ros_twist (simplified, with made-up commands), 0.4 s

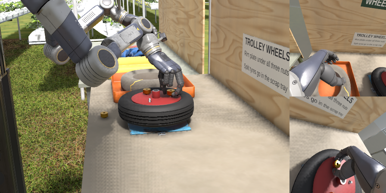R 497 -67 108, 0 0 -100, 72 -69 0, 26, tips 14 27 124, 23 68 125, 6 66 124, -10 41 57, -22 41 52. L 460 311 241, 23 -64 -73, -96 -27 -6, 65, tips 15 -7 124, 21 -87 125, 4 -87 126, -13 -87 122, -28 -89 109. Base. Camera 290 -1253 457, 9 95 -29, 99 -11 -3

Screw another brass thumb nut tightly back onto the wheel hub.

right_twist: {linear: {x: 0.000, y: 0.002, z: 0.001}, angular: {x: 0.00, y: 0.00, z: 0.14}}
right_gripper: {position: 0.037}
right_thumb: {thumb_x: 0.002, thumb_y: -0.011, thumb_z: 0.000}
right_index: {index_x: 0.000, index_y: 0.004, index_z: 0.000}
right_middle: {middle_x: 0.000, middle_y: 0.013, middle_z: 0.003}
right_ring: {ring_x: 0.000, ring_y: -0.002, ring_z: 0.014}
right_little: {little_x: 0.001, little_y: -0.006, little_z: 0.012}
left_twist: {linear: {x: 0.000, y: 0.000, z: 0.000}, angular: {x: 0.00, y: 0.00, z: 0.00}}
left_gripper: {position: 0.065}
left_thumb: {thumb_x: 0.000, thumb_y: 0.000, thumb_z: 0.000}
left_index: {index_x: 0.000, index_y: 0.000, index_z: 0.000}
left_middle: {middle_x: 0.000, middle_y: 0.000, middle_z: 0.000}
left_ring: {ring_x: 0.000, ring_y: 0.000, ring_z: 0.000}
left_little: {little_x: 0.000, little_y: 0.000, little_z: 0.000}
cmd_vel: {linear: {x: 0.000, y: 0.000}, angular: {z: 0.000}}
